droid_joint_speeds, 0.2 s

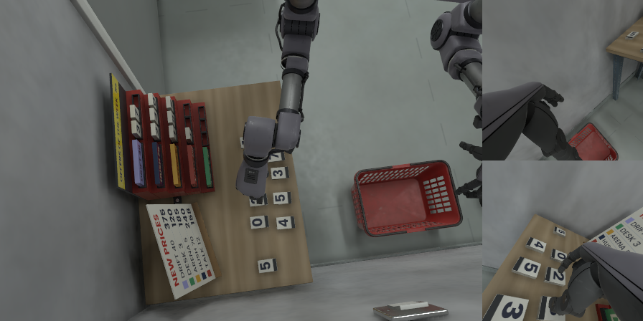R joints -8 -6 106 -4 -63 3, 426 -237 50, -4 7 -100, 100 -7 -4, 29, tips 15 16 125, 23 76 126, 5 44 74, -11 40 66, -27 38 59. L joints -12 -3 138 -2 -99 5, 334 257 187, -17 -8 -98, -98 -10 18, 96, tips 15 12 123, 26 -105 124, 5 -106 125, -16 -106 122, -40 -102 103. Torso joints 541. Base. Camera 590 -262 1101, -22 -3 -98, -13 99 0

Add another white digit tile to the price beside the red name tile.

[0.17, 0.25, -0.31, 1.25, 0.14, -0.09, 0.70, 0.000, 0.000, 0.000, 0.000, 0.000, 0.000, 0.000, 0.000, 0.000, 0.000, 0.000, 0.000, 0.000, 0.000, 0.000, -0.01, 0.00, 0.00, 0.00, 0.00, 0.00, 0.00, 0.000, 0.000, 0.000, 0.000, 0.000, 0.000, 0.000, 0.000, 0.000, 0.000, 0.000, 0.000, 0.000, 0.000, 0.000, 0.000, 0.000, 0.000, 0.00]
